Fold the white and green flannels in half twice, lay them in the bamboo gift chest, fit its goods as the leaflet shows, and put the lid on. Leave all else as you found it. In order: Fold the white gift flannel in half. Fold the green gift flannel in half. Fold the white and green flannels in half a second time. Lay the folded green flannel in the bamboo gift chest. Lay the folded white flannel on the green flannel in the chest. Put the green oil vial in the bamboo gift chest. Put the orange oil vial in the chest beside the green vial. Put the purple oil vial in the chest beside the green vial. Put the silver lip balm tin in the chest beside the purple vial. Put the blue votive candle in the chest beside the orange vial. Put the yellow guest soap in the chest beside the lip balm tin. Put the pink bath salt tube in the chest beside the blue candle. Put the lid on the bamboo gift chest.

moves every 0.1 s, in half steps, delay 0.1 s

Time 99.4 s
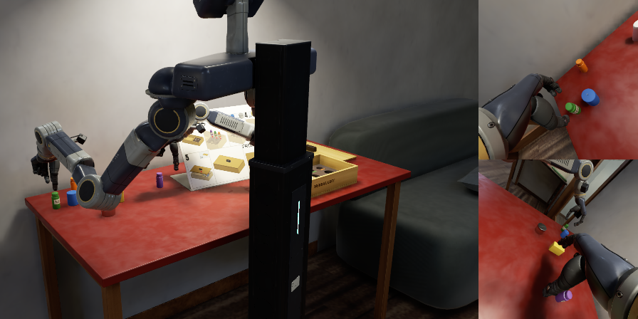C518 R427644665479597490412477459096t515488623i524606624m507607626r490540566l479539560e531631686 L341650639497600505552506415053t515487624i523419625m506419625r490460566l478461559e403627560

hold
L502512500t500497500i500502500m500502500
L502524502t500495500i500505500m500505500
L502530500t500495500
L502530500t500496500i500505500m500505500e506506495
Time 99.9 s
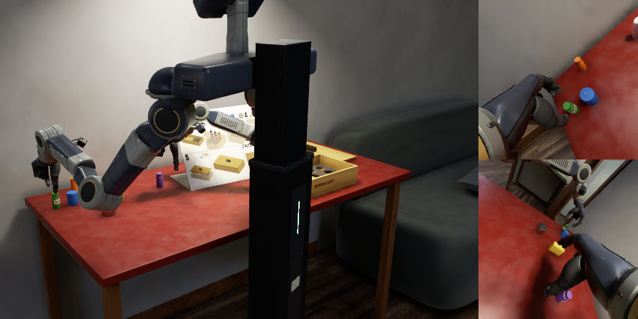C518 R428644665479597490412477459096t515488623i524606624m507607626r490540566l479539560e531631686 L341654640497600505552506415045t515483624i523423625m506423625r490460566l478461559e404628560

L502528500t500496500i500505500m500504500e504504496
L502522498t500496500i500505500m500504500
L502512498t500496500i500505500m500504500
L502506498t500496500i500505500m500504500
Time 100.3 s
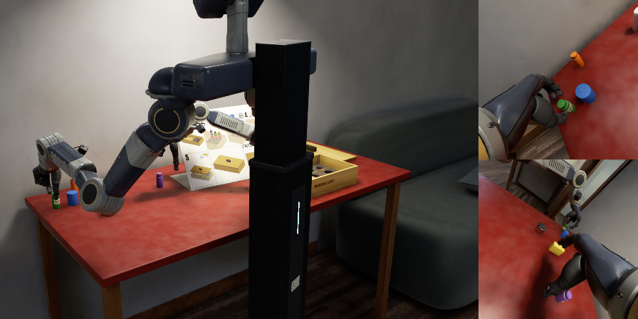C518 R428644665479597490412477459096t515488623i524606624m507607626r490540566l479539560e531631686 L341659640497600505552506415036t515479624i523429625m506428625r490460566l478461559e405629559

Lt500496500i500505500m500504500
Lt500496500i500505500m500504500
Lt500496500i500505500m500504500
Lt499496500i500505500m500504500
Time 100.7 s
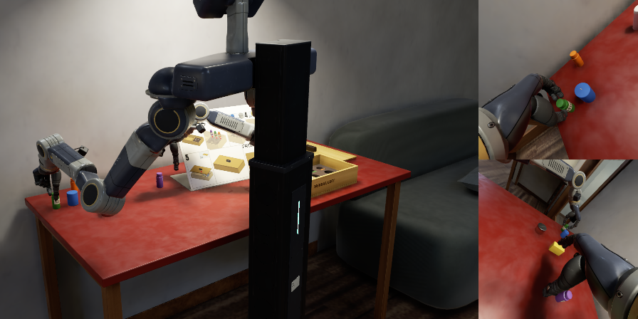C518 R428644665479597490412477459096t515488623i524606624m507607626r490540566l479539560e531631686 L341660640497600505552506415026t516475624i523435626m506433625r490460566l478461559e406629559

Lt499496500i500505500m500504500
Lt500496500i500506500m500504500
Lt501500500i500501500m500504500
L500500500m500504500
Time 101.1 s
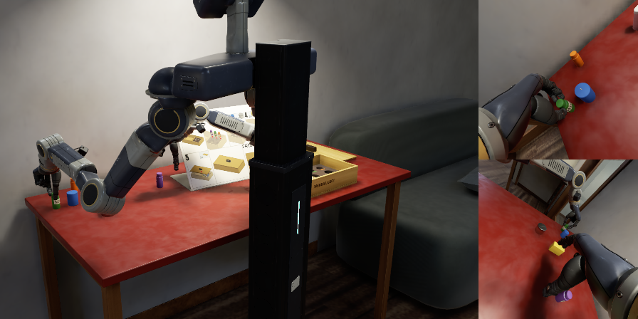C518 R428644665479597490412477459096t515488623i524606624m507607626r490540566l479539560e531631686 L341660640497600505552506415019t515472625i524439626m506438625r490460566l478461559e406629559

Lt500500499m500504500
Lm500504500
L502496498m500504500
L502492498m500505500
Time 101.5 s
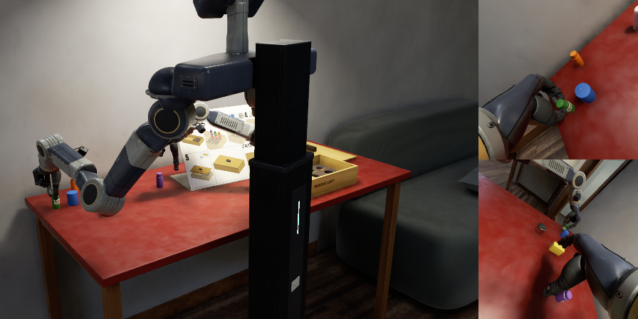C518 R428644665479597490412477459096t515488623i524606624m507607626r490540566l479539560e531631686 L341660640497600505552506415018t515473624i524438626m506442625r490460566l478461559e405629559

L502484498t500496500i500503499m500501499
L502474500t500493499i500505499m500501499r500500497l501499498
L500460500t500494499
L502446500r500500497l501500497
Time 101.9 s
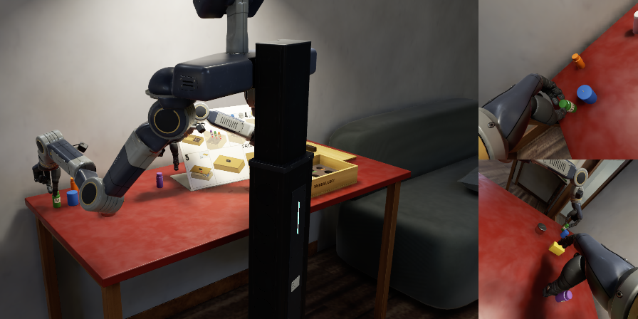C518 R427644665479597490412477459096t515488623i524606624m507607626r490540566l479539560e531631686 L341654640496600505552506415013t514470624i524440626m506444624r490460564l479461558e404628559

L502440500i499505499m500501500r500500497l500500498
L502438500t502496500r500500497l500500498
L502446498t502495499l500499498
L502458498t502494499i499506498m500501499r500499498
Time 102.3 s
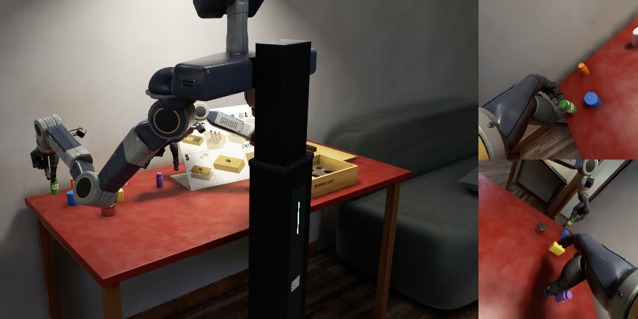C518 R428644665479597490412477459096t515488623i524606624m507607626r490540566l479539560e531631686 L341642640496600505552506415013t514470624i524440626m506445624r490460561l479460555e400624560

L502476500t502493498m500502499l500499498
Lt502493499r500499498
hold
Lt502492498i498507498r499499498l500499499
